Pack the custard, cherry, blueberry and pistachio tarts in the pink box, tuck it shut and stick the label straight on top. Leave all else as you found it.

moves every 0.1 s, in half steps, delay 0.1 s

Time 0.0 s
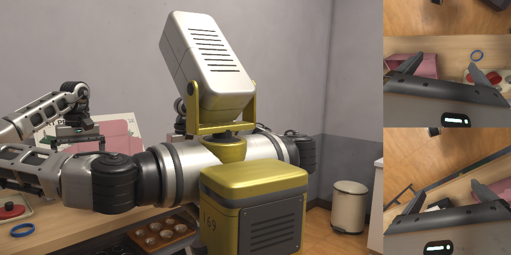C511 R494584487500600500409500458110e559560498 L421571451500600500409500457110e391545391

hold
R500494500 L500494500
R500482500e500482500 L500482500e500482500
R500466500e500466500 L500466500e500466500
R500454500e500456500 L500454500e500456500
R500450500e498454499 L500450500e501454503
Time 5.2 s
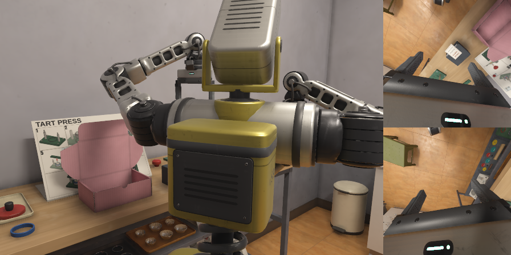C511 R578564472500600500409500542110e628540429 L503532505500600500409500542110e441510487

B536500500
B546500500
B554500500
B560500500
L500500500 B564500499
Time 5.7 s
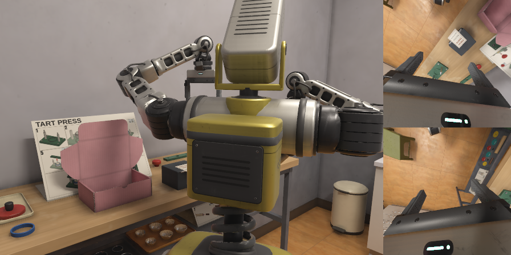C511 R589564496500600500409500542110e639540454 L514533529500600500409500542110e452510511

B565500499
L500500500 B563500500
B559500500
B552500500
B544500500
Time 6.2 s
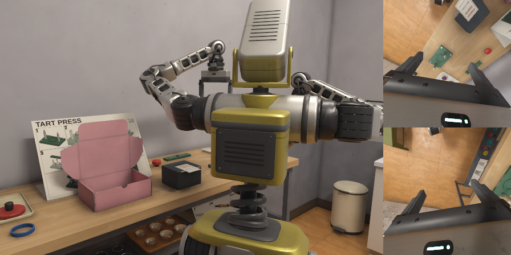C511 R603564526500600500409500542110e653540484 L528533559500600500409500542110e466510541

B534500500
B522500500
B510500500
B502500503
B499500508
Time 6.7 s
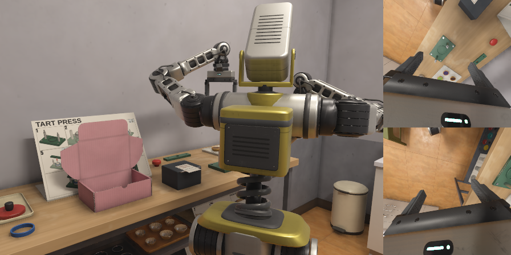C511 R607564536500600500409500541110e657540494 L532533568500600500409500541110e470510550

B499500516
B500500523
B501500530
L498500499 B501500536
B501500542
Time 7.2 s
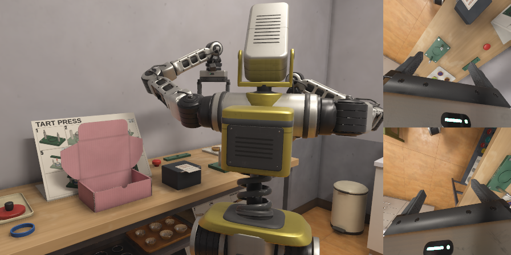C511 R600564540500600500406500534110e654540500 L523533566500600500406500534110e464510545

B500500548
R497500501 B500500554
L498500499 B500500560
B500500565
B500500569
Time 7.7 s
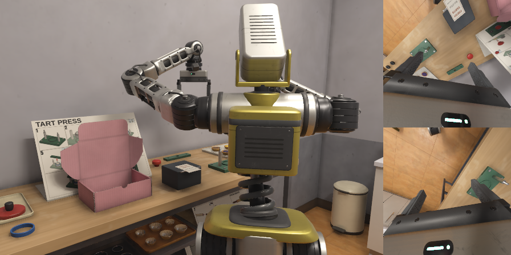C511 R579564549500600500401500512110e640540524 L498533558500600500401500512110e444510522

B500500573
B500500576
B500500579
L498500499 B500500581
B500500583
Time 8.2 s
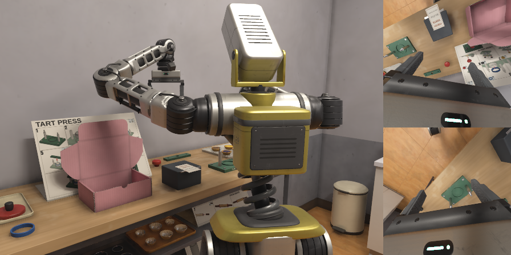C511 R551564554500600500401500483110e616540548 L470533539500600500401500483110e429510489

B500500584
B500500585
B500500585
B500500584
B500500582
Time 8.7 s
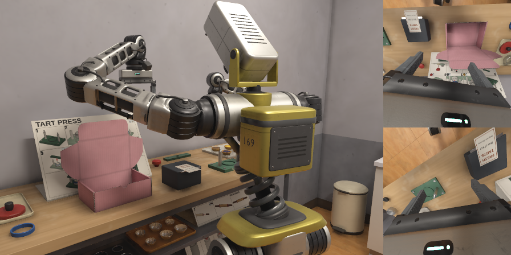C511 R519564549500600500412500453110e582540564 L447533509500600500412500453110e424510449

B500500581
B500500579
B500500575
B500500571
B500500568
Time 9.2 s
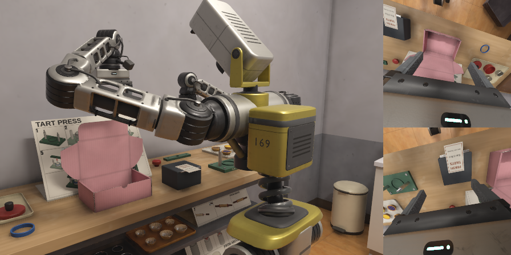C511 R492564537500600500429500430110e549540569 L435533478500600500429500430110e430510413

B500500564
B500500558
L501500503 B500500552
B500500547
B500500541
